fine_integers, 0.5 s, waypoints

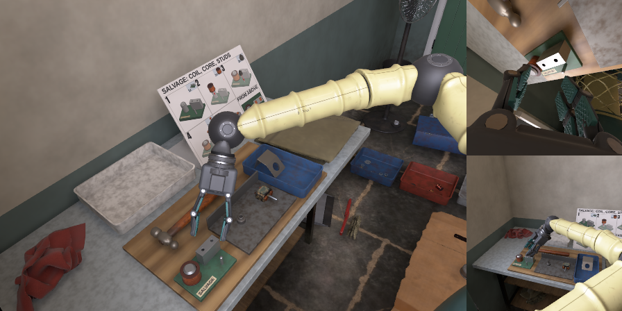R 585 200 120, -46 45 -76, -47 -85 -22, 55. Camera 100 297 718, 74 -26 -62, -39 -92 -8
58469,19959,11968,-25880,5662,8212,5485

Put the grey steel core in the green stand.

62438,13421,11661,-29740,-2635,3207,5485
